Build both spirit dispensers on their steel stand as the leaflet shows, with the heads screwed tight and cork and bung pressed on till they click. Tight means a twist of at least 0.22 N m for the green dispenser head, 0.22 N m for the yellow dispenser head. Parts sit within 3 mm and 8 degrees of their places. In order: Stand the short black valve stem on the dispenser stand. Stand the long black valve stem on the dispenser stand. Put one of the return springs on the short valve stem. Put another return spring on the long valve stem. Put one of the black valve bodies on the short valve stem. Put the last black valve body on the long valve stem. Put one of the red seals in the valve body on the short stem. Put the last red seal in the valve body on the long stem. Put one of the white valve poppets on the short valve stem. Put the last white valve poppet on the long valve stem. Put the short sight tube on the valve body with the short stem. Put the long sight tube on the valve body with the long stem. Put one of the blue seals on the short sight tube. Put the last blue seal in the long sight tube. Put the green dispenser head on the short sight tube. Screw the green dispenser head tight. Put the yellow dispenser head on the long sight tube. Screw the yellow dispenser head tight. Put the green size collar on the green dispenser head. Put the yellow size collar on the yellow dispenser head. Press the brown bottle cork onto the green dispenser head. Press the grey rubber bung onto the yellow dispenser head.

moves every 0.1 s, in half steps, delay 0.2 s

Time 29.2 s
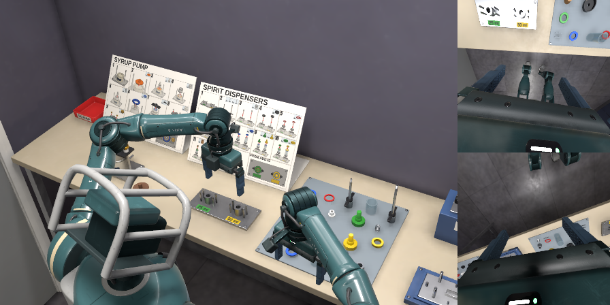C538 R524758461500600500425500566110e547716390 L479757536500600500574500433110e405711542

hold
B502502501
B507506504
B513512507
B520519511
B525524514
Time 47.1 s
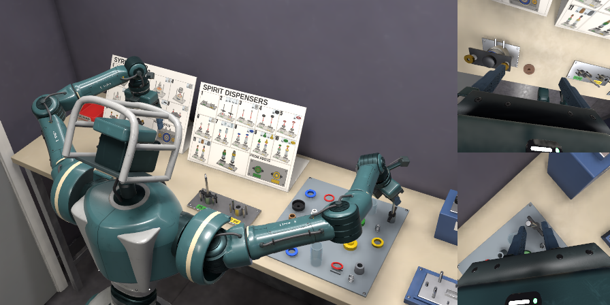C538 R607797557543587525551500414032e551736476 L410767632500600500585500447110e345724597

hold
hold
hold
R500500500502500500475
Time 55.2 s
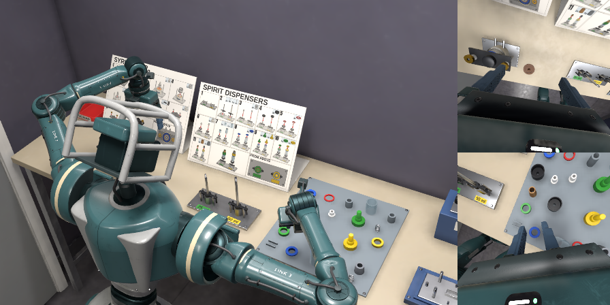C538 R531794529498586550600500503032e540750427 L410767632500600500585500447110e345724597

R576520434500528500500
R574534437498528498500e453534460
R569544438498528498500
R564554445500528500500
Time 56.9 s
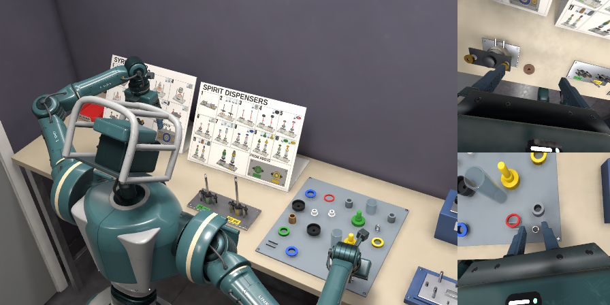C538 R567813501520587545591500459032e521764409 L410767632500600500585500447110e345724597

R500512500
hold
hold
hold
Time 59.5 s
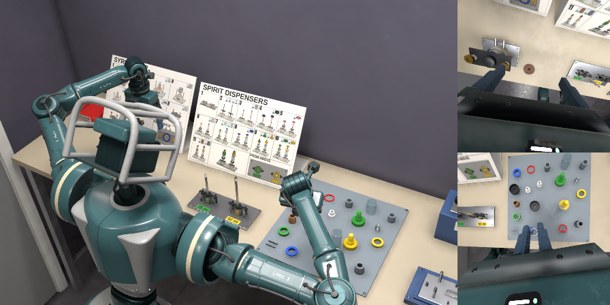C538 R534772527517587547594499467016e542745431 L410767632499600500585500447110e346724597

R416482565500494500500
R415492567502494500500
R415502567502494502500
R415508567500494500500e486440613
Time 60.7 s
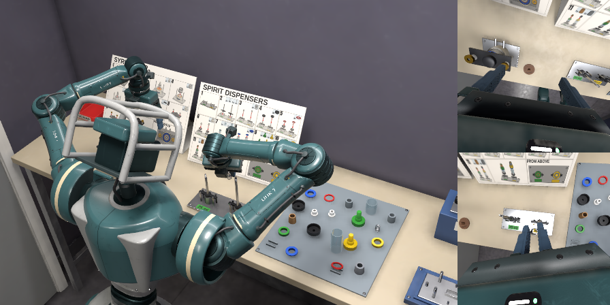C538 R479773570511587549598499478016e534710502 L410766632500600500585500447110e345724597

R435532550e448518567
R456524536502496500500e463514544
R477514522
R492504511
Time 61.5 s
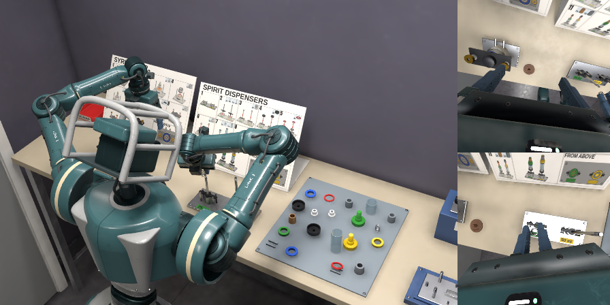C538 R459783585509586549599500483016e518713524 L410767632500600500585500447110e345724597

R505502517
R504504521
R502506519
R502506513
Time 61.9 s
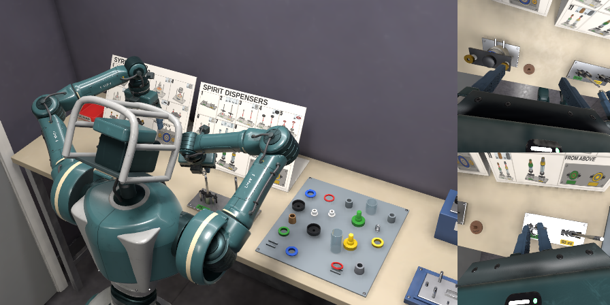C538 R460783588509587549599500483016e518714524 L410767632500600500585500447110e345724597

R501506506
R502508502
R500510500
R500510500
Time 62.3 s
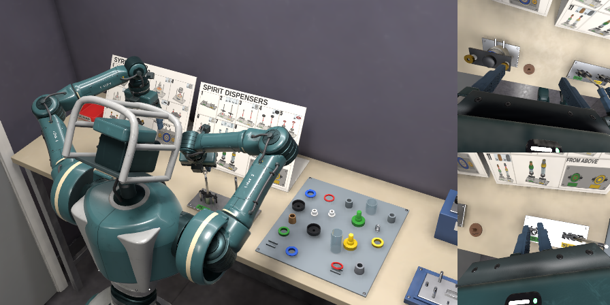C538 R460785590509587549599500483016e517715526 L410767632500600500585500447110e345724597

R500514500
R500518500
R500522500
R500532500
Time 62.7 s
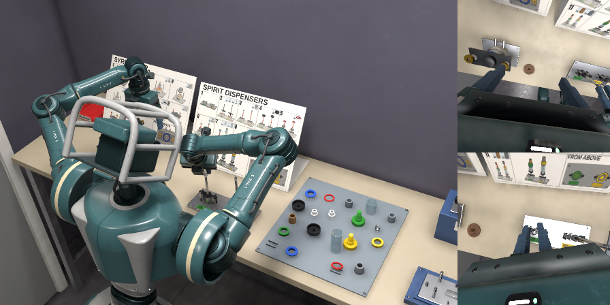C538 R460787590509586549599500483016e517717526 L410767632500600500585500447110e345724597

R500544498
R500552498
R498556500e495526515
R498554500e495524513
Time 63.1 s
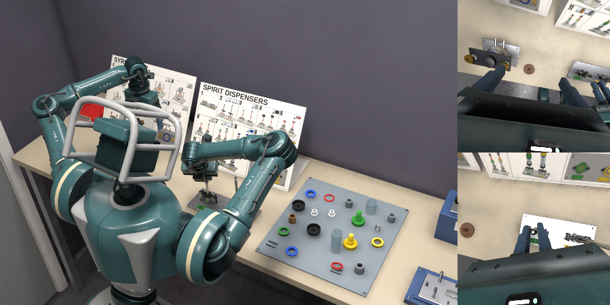C538 R460795590509586549599500483016e517720528 L410767632500600500585500447110e345724597

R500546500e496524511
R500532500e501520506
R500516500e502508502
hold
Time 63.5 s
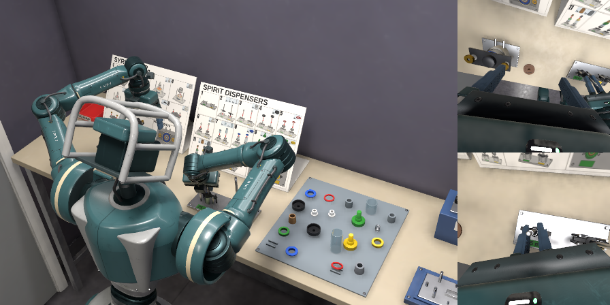C538 R460806590509586549599500483016e516726531 L410767632500600500585500447110e345724597

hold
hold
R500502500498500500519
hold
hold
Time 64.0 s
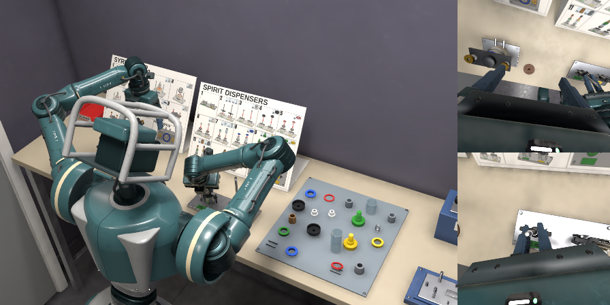C538 R460807590509586550599500483016e516727532 L410767632500600500585500447110e345724597

hold
hold
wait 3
R500486492
R500472482
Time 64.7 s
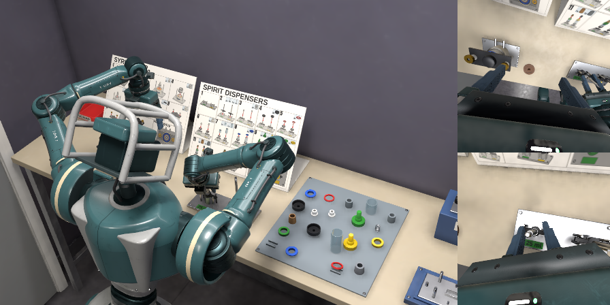C538 R460808590509587549599500483035e516728532 L410767632500600500585500447110e345724597

R502466460
R507468436
R530484422500498502500e543476456
R553502417e561484441
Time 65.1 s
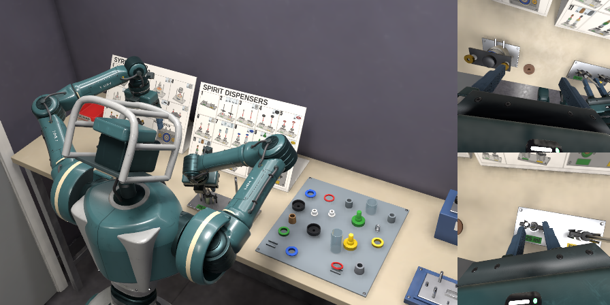C538 R460803585509587549599500483035e518724529 L410767632500600500585500447110e345724597

R571510422500496500500e569496428
R581510432e572500416
R592510449498496500500e572506402
R599508463498496500500e567510391
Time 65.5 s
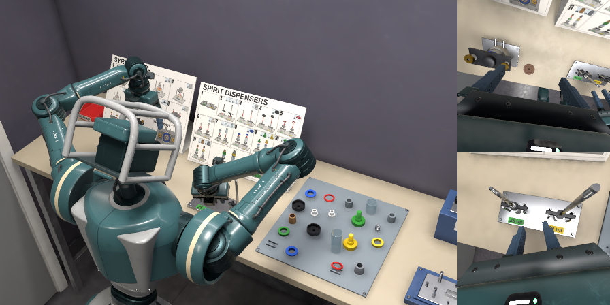C538 R470801568507586550599500485035e530721517 L410767632500600500585500447110e345724597

R602510469500496500500
R601510473500496500500e556540374
R601508473e546558371
R603510474498498500500e532556372
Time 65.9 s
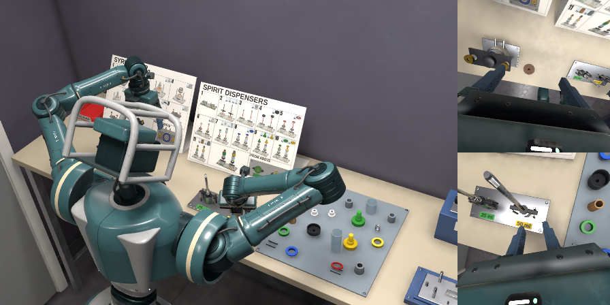C538 R492803559506586550599500488035e544723493 L410767632500600500585500447110e345724597

R603510474500496500500e514552380
R603510474500496500500e501544394
R604510472
R603508474500496498500
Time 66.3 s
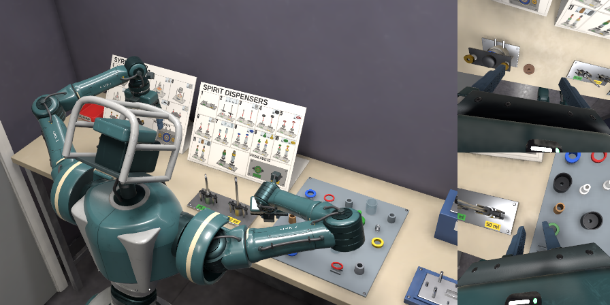C538 R514805553504586550600501491035e551735465 L410767632500600500585500447110e345724597

R605508474
R605510474498496498500
R605510476498496500500
R604510480500496500500
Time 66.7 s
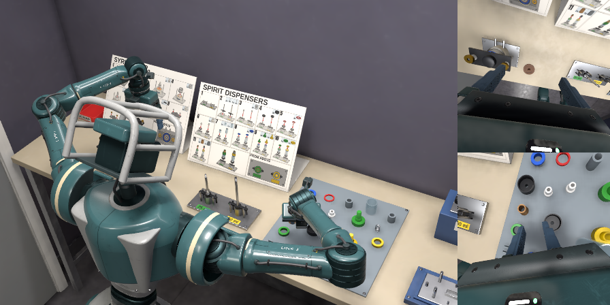C538 R537807547503586550600500493035e549742447 L410767632500600500585500447110e345724597

R605508486500496498500
R607508493500496498500
R608508501500496498500
R607508507498496498500
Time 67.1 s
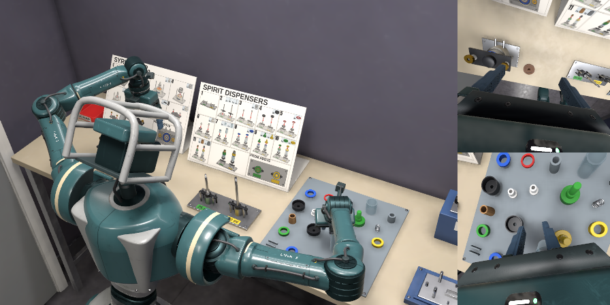C538 R560809542502587550600500496035e547744442 L410767632500600500585500447110e345724597

R603508514498496500500
R596506519
R574504517500498498500
R549502512
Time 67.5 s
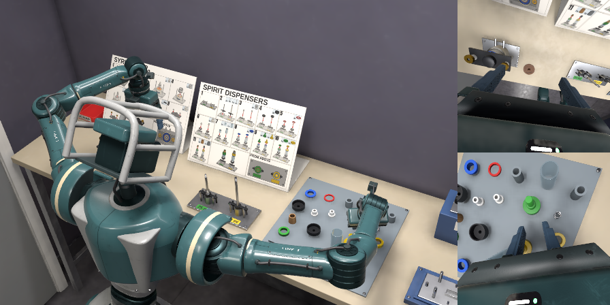C538 R584811544500587550600501499035e550744452 L410767632500600500585500447110e345724597

R524500505
hold
R500500500
hold
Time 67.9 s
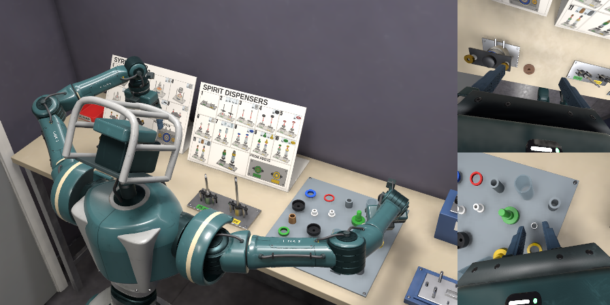C538 R595811547500587550600500500035e552745460 L410767632500600500585500447110e345724597

R500502502
R501506506
R500510512
R499518514
